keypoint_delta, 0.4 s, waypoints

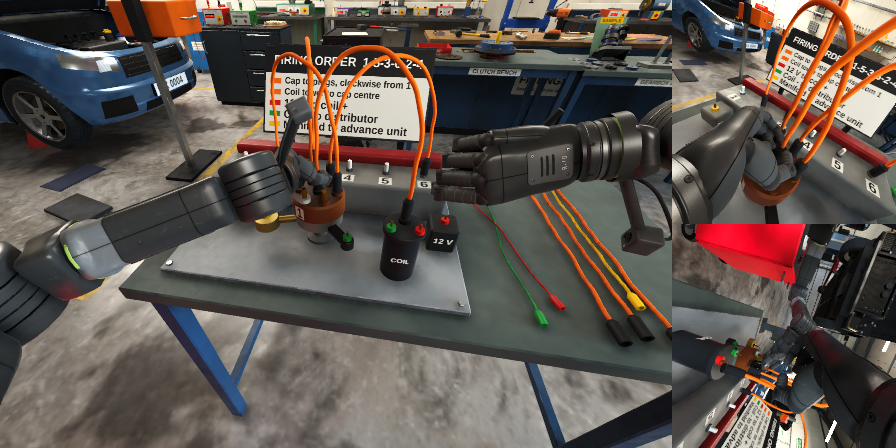R 147 200 330, -46 45 77, -86 0 -51, 4, tips 18 33 105, 18 61 107, 6 43 73, -10 40 65, -21 39 59. L -30 274 478, 63 56 54, 62 5 -78, 8, tips 18 -31 108, 18 -64 108, 6 -43 72, -10 -41 62, -21 -39 58. Base. Head 0 30. Camera 444, 0 64 76, 100 0 0

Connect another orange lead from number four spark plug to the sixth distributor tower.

R470442462536513507525513510t500498501i500502501m500500500r500500501l500500501 L434435460508506473519509470t499501499i500501500m500500502r500501504l500500502 B500500500 E499501
